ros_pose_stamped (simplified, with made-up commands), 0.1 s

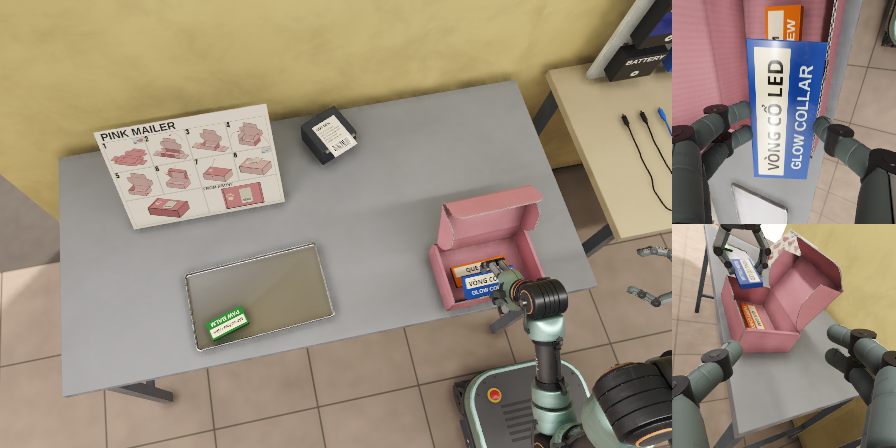R 322 -72 1002, 51 84 -21, 78 -35 51, 72, tips 0 -45 146, 12 44 147, -12 44 147. L 378 252 948, 41 5 -91, -91 0 -41, 50, tips 0 33 145, 12 -35 146, -12 -34 147. Base. Camera 112 694 2185, 37 -8 -93, -21 -98 1
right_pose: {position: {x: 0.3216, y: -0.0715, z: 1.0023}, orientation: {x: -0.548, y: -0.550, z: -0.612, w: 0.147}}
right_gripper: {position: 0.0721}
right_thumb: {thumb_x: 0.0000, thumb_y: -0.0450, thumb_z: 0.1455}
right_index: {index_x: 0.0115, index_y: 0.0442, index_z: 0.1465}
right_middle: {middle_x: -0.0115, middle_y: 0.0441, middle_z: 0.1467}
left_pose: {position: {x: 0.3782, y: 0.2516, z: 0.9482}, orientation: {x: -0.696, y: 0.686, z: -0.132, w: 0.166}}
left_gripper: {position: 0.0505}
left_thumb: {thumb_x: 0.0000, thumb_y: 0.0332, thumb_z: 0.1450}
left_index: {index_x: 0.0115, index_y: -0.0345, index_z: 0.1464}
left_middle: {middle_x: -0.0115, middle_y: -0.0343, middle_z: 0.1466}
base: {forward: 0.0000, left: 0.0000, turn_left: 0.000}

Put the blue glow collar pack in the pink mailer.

right_pose: {position: {x: 0.3213, y: -0.0713, z: 1.0025}, orientation: {x: -0.548, y: -0.551, z: -0.612, w: 0.146}}
right_gripper: {position: 0.0723}
right_thumb: {thumb_x: 0.0000, thumb_y: -0.0448, thumb_z: 0.1455}
right_index: {index_x: 0.0115, index_y: 0.0439, index_z: 0.1465}
right_middle: {middle_x: -0.0115, middle_y: 0.0445, middle_z: 0.1467}
left_pose: {position: {x: 0.3778, y: 0.2517, z: 0.9484}, orientation: {x: -0.696, y: 0.686, z: -0.133, w: 0.166}}
left_gripper: {position: 0.0361}
left_thumb: {thumb_x: 0.0000, thumb_y: 0.0198, thumb_z: 0.1422}
left_index: {index_x: 0.0115, index_y: -0.0239, index_z: 0.1446}
left_middle: {middle_x: -0.0115, middle_y: -0.0228, middle_z: 0.1446}
base: {forward: -0.0015, left: -0.0145, turn_left: -0.001}
